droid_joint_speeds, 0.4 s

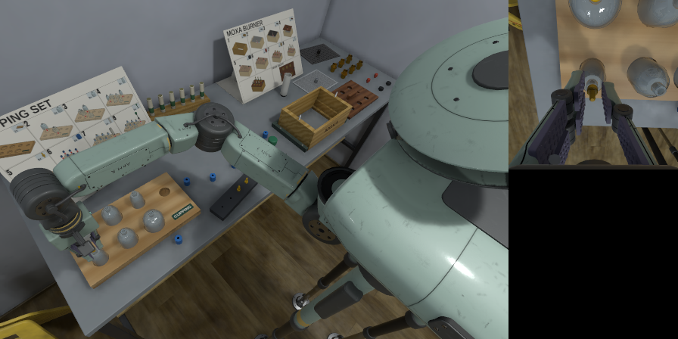R joints -12 105 -88 80 -76 95 -89, 572 468 923, 0 0 -100, 5 -100 0, 19. Torso joints 618. Base. Camera 164 408 1610, 39 -48 -79, -68 -73 11

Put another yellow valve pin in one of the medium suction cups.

[0.09, 0.15, 0.15, 0.03, 0.14, 0.15, -0.01, 0.84, 0.000, 0.000, 0.000, 0.000]
